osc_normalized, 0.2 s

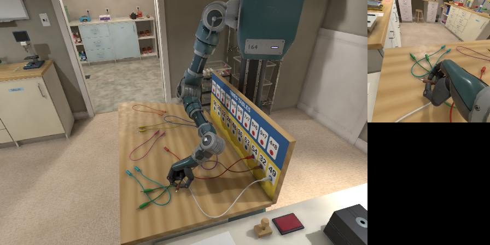R 443 -236 26, 47 -4 -88, -10 -99 -1, 0, tips 18 35 106, 19 56 108, 7 45 63, -10 43 56, -22 42 51. Base. Camera 963 -48 689, -80 -24 -55, -26 96 -4

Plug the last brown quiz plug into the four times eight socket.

[0.034, -0.006, 0.268, -0.006, -0.011, 0.154, 1.00, 0.000, -0.006, 0.001, 0.000, 0.006, 0.000, 0.000, 0.000, 0.000, 0.000, 0.000, 0.000, 0.000, 0.000, 0.000, 0.000, 0.000, 0.000]
